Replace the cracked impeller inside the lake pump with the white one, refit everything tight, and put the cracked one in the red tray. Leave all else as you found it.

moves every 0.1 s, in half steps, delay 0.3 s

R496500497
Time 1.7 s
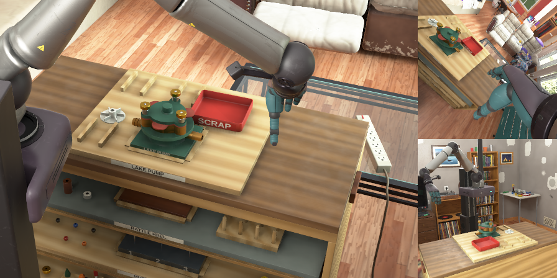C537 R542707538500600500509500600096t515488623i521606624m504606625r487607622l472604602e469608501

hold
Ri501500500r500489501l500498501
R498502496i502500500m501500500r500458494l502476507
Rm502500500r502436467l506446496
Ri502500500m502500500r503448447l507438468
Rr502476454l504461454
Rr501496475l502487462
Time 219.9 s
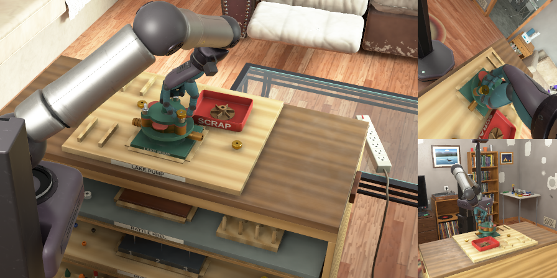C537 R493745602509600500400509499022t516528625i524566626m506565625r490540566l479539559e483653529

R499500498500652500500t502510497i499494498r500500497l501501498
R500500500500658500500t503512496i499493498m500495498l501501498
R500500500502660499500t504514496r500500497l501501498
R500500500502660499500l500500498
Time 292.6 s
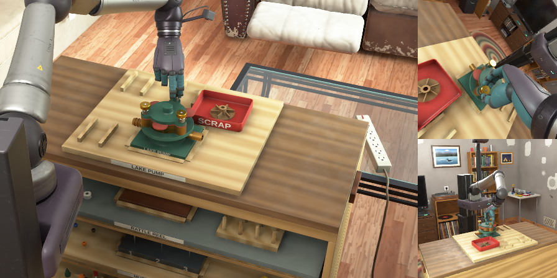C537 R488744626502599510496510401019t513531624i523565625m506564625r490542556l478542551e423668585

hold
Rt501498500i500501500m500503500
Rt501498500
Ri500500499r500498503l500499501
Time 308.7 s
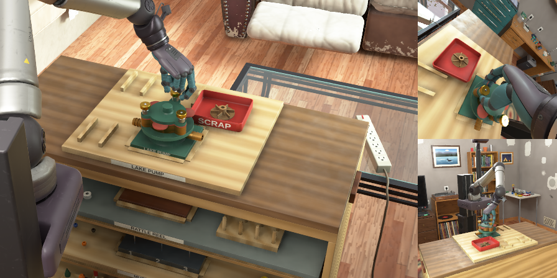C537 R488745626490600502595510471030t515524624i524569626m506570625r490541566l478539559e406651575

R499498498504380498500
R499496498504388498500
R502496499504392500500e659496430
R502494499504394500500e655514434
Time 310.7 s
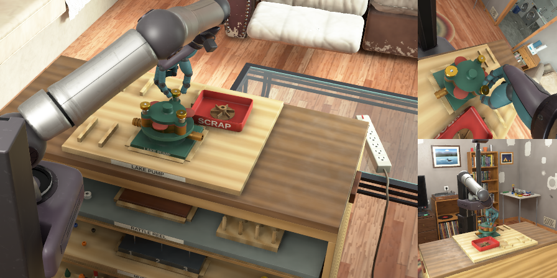C537 R488745626508600502402509482022t515528624i524565626m506564625r490541566l479539559e482666548

R499500498500656500500t503513496i499492498r500500497
R499498498501660502500t503515496i499491498m500494498r500500497l501500498
R499498498503662501500l500500498
R499500498503662501500t504515496r500500497l500500498
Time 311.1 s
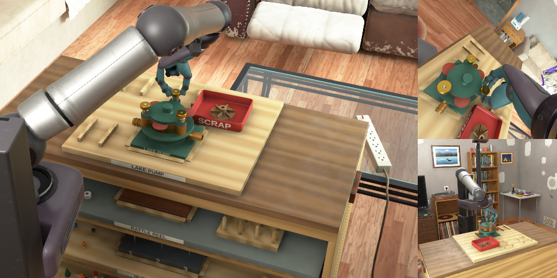C537 R488745626509600497406510533020t514529624i524564625m506564625r490541563l479539557e483660542

R498500496502656499500l500500498
R500500496502640499500
R500500496502624499500r499501497l500501498
R500500496504604498500
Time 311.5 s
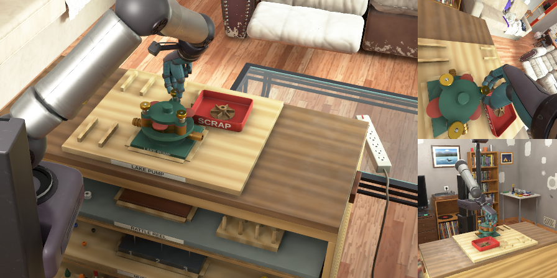C537 R488745626503599490467510594019t513529624i524563626m506563625r491540560l479539554e475644532

R498498496504570498500
R498498496502538499500t505515495i498492497r500501499l500501499
hold
hold
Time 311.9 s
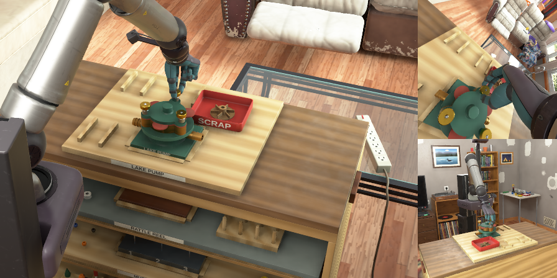C537 R488745626497600491533510594019t513529624i524563626m506563625r490541557l479540552e454632539

Rm500494497r500501499l500501499
Rt506516495
R498500496500518500500t507522493i498488496m499491496
R498500496500540500500t507523492m499490496
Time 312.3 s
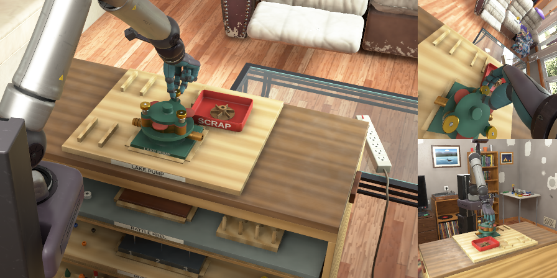C537 R488745626496600491542509590020t513529623i524563625m506563625r490542557l478541551e447631543

R498500496500560500500t506524492i498486496m499489496
R498500496500570500500
R498500496500574500500
R498500496500576500500
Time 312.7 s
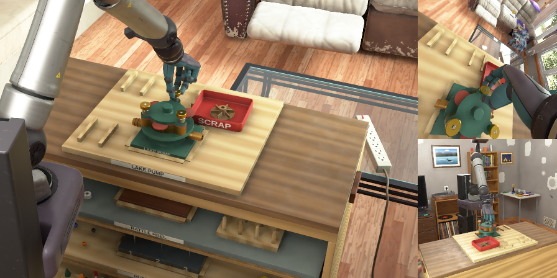C537 R488745625495600492553510584019t514529623i524563625m506563624r490542556l478542551e444631545

R498500496499576498500
R500500496499576498500t508524491e388576594
R500500496499576498500
R500500496499576498500
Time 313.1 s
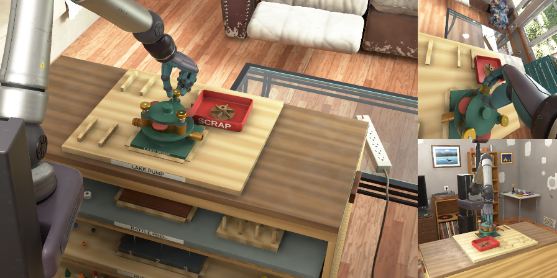C537 R488745626492600495582510557019t513530624i524563626m505563625r490542556l478542551e425633556

R500500496499576498500
R499500494499574498500
R500500491500576500500t507523492m500486494
R500500491498574501500
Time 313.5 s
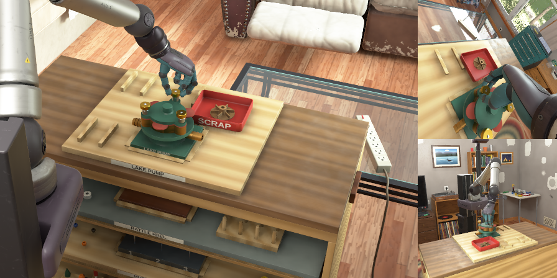C537 R488745626491600499598509518018t515530623i524561625m506565625r490542556l478542551e409641566

R500502491498566501500
R499502489498550501500
R499502489498536501500t509523492m498484493
R497502495500488500500
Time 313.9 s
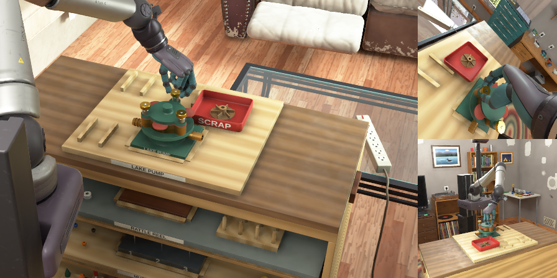C537 R488745626491600503597509478018t513531623i524561625m507566626r490542556l478542551e401651574

hold
Rt511522492
hold
hold
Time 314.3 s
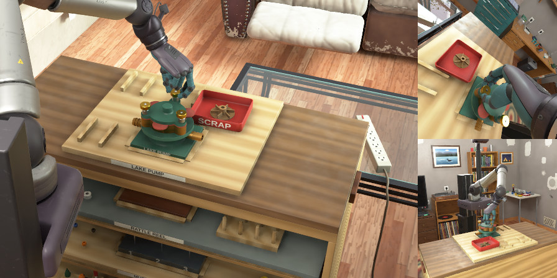C537 R488745626492600503594509467017t513531623i525561625m505565625r490542556l478542551e400656577

R498502496
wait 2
Ri496487495m501485494
Rt506514495i497492497m501490496
Rt501503499i500498499m500498499
Rt500499500i501501500m499501500
Rt500496500i500503500m499503500
Rt501495500i500505500m500504500
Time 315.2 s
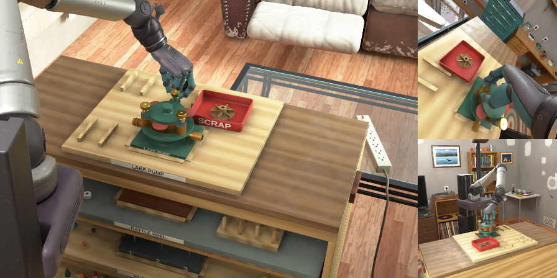C537 R488745626492600503596508472017t515531623i524561625m505565625r490542556l478542551e400654576

hold
Rt500498500i500502500
Rm500498500
R503496496
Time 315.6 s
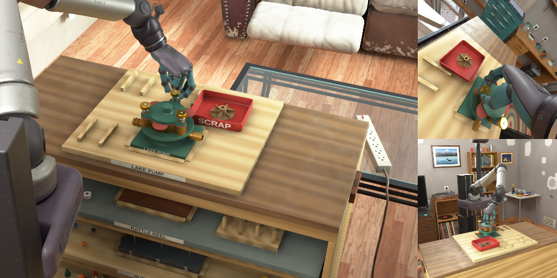C537 R488745626492600503596508472024t514528623i525565626m504569625r490542556l478542551e400654576

R502482495500496500500
R499464489502486499500t500491501i499511500m500508500r500498502l500499501
R490452476503464496500t500484501i499517500m501515500r500498506l501498505
R478444460504438496500m501514500r500500505l500498504
R465442439504416494500r500500504l501498504
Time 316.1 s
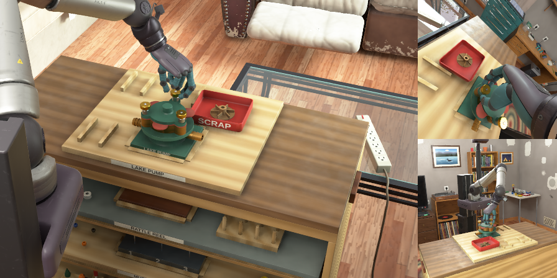C537 R488745626492600503596509473028t514526623i525567626m504569625r490542556l478542551e400653576

R456442426503402492500i499502500m501503500r500500502l500499504
R452446417503394492500r500500502l501499504
R449450416503394492500r500500502l500500503
R452456421503402492500r500500502
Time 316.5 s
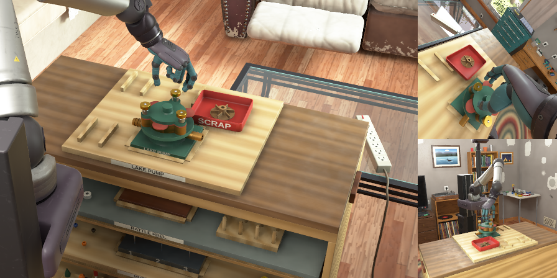C537 R485736621493600502600507501058t514511624i524584626m505583626r490541561l478540555e399641564

R457460427501410493500r500500502
R462464436502422495500r500500502
R469468446500434496500
R479478461500456496500r500499501
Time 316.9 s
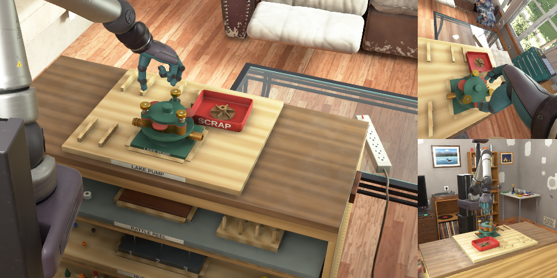C537 R478729610496600500586504550060t514510624i524584626m506584626r490541563l479539559e409621535

R489488478499476498500
hold
R500500496500496500500
hold
